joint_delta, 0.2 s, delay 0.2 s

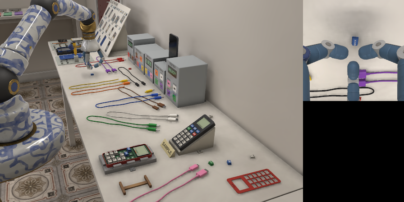R joints -54 52 -1 61 0 68 -6, 421 478 39, 0 -1 -100, 51 86 -1, 18, tips 0 -17 133, 15 8 133, -15 8 133. Torso joints 458. Base. Camera 188 -949 567, 32 83 -45, 93 -36 0

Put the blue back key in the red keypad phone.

R500507501494501496500499t500500500i500500500m500500500
